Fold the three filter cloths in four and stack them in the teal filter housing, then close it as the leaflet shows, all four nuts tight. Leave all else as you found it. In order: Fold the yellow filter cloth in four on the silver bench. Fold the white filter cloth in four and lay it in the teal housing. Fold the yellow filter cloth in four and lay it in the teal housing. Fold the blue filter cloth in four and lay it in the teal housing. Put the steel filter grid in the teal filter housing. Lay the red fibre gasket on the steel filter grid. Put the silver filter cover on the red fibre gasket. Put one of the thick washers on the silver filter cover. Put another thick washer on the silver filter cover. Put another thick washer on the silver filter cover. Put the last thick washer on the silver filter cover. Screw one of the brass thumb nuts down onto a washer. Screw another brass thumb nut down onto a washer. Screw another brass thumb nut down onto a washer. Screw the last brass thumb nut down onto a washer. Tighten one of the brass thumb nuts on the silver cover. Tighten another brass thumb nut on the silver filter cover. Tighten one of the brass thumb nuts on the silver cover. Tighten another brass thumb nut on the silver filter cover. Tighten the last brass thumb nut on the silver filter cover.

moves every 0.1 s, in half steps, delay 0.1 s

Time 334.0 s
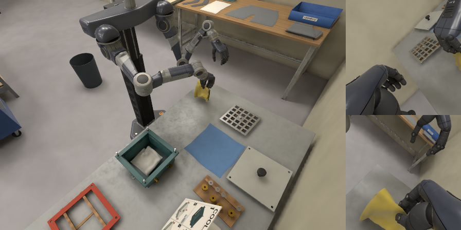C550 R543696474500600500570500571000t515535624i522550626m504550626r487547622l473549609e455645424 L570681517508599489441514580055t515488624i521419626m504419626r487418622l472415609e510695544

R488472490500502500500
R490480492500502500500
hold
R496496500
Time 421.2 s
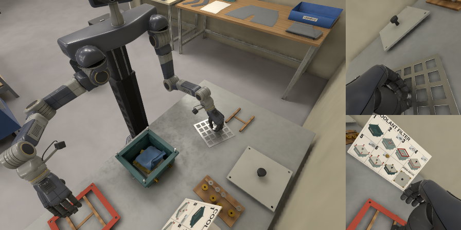C550 R399670298506600494572491431055t515512624i521582625m504582625r487582621l472584609e344643384 L551726409500600500428500569009t515465624i522439626m504442624r488445622l472444609e489698488

L498488500t503491497i499512496m501500499
L500484502t503489497
L500480502t503488496i498513495m500501499
L500484504t502484494i498513495m500503499
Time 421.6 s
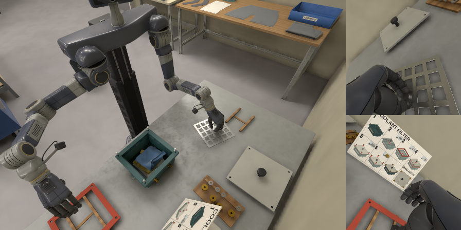C550 R399670297506600494572491431055t515512624i521582625m504582625r487582621l472584609e344643385 L550724409500600500428500569007t516464624i521442625m504441624r488445622l472444609e489698488

L500492504t500488495i500505498r500498500l500499500
L502494502t500489496i500504499m500502500r500497500l500496500
Lt498507503i501496502m500499502r500497500
Lt499501501i500499501m500498501
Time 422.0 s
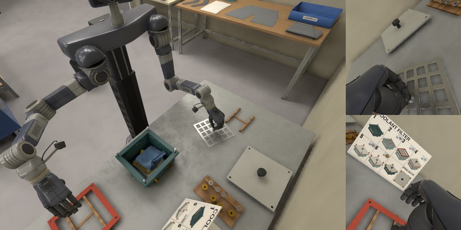C550 R399670298506600494572491431055t515512624i521582625m504582625r487582621l472584609e344643385 L550722409500600500428500569000t516455622i521445624m504444624r488443622l472442609e490698487

Lt499507502i500498501m500499501
hold
hold
hold
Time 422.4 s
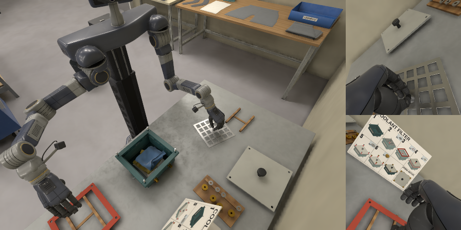C550 R398670298506600494572491431055t515512624i521582625m504582625r487582621l472584609e344643385 L550722409500600500428500569004t515462624i521443625m504443625r488442622l472440610e490698487

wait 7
L500498502t500503500i500497500m500497500r500497500l500497500
Lt500509500i500491500m500491500r500491500l500492500
Lr500492500
hold
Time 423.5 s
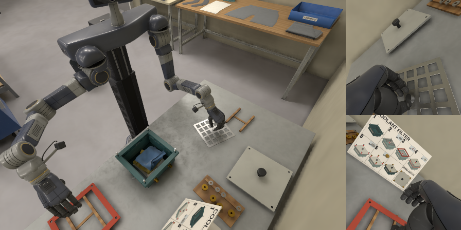C550 R399670298506600494572491431055t515512624i521582625m504582625r487582621l472584609e344643385 L550722409500600500428500569016t515468624i521438625m504437625r487437622l472435610e490698487

L500500504
L500502504
L500506502
L500508502
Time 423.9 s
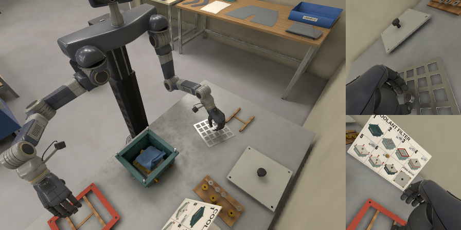C550 R399670298506600494572491431055t515512624i521582625m504582625r487582621l472584609e344643385 L550722409500600500428500569023t515472624i521434625m504434625r487434622l472432610e490698487

L500510502
L500510504
L500510504
L500508502
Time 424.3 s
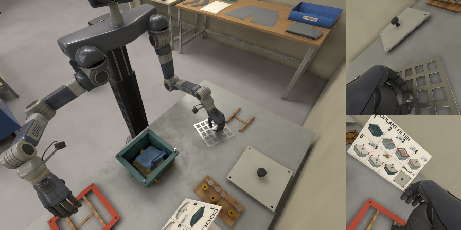C550 R399670298506600494572491431055t515512624i521582625m504582625r487582621l472584609e344643385 L551724409500600500428500569023t515472624i521434625m504434625r487434622l472432610e489698487

L500504502
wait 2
Lt500496500i500504500m500504500r500505500l500506500
hold
Lt500496500i500504500m500504500r500506500l500506500
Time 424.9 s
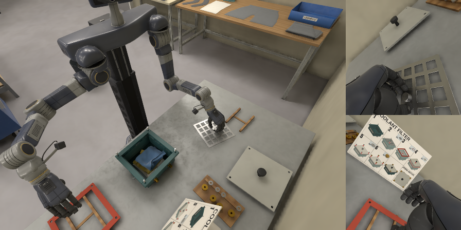C550 R399670298506600494572491431055t515512624i521582625m504582625r487582621l472584609e344643385 L551725409500600500428500569022t515471624i521435625m504435625r487435622l472433610e489698488

Lt500497500i500504500m500505500r500506500l500506500
Lt500501500i500504500r500506500l500506500
Li501500500m500505500r500506500l501506500
Li500499500m500505500r500506500l501505500
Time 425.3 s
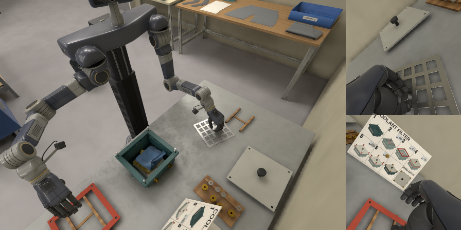C550 R399670298506600494572491431055t515512624i521582625m504582625r487582621l472584609e344643385 L551725409500600500428500569014t515468624i521439625m504440625r487442622l472441610e489698488

Lm500505500
Lt501493499i499505499m500501499r500500499l500499499
Lt502481494i499511496m500503497
Lt502479493i500512496m500504497r500498500
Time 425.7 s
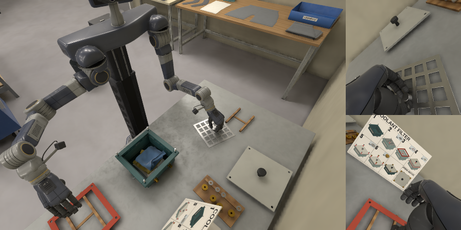C550 R399670298506600494572491431055t515512624i521582625m504582625r487582621l472584609e344643385 L551725409500600500428500569014t515470624i521439626m504444626r487448622l473447610e489698488

Lt502477491i500513495m500506497
Lt503474489i499516494m501507497
Lt503472487i498517493m501508496
Lt503471488i498519493m501509497r500502500l500502500
hold
Lt503471487
hold
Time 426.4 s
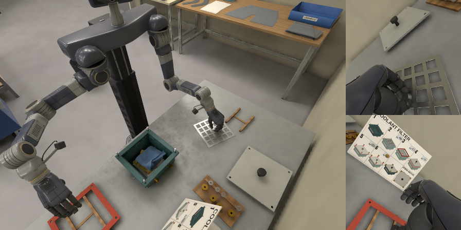C550 R398670298506600494572491431055t515512624i521582625m504582625r487582621l472584609e344643384 L551725409500600500428500569008t515465624i520440626m504445625r487448622l472446609e489698488

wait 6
L500496502
L500494502
L500492502
L500488502t503467484i500522490m501510495
L500486502t504464481i500525489m501511494
L500486504t505460478i501527487m501512493
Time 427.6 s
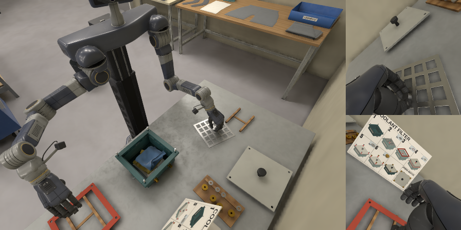C550 R399670297506600494572491431055t515512624i521582625m504582625r487582621l472584609e344643385 L551725409500600500428500569008t515465624i519440626m504444626r487448622l472446609e489698488

L500486504
L500486502
L500486502t505462478
hold
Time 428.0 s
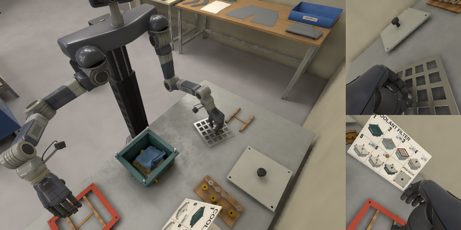C550 R399670298506600494572491431055t515512624i521582625m504582625r487582621l472584609e344643385 L551723409500600500428500569007t515464623i520440626m504444625r487448622l472446609e490698487

hold
hold
hold
Lt504463479i499528486
hold
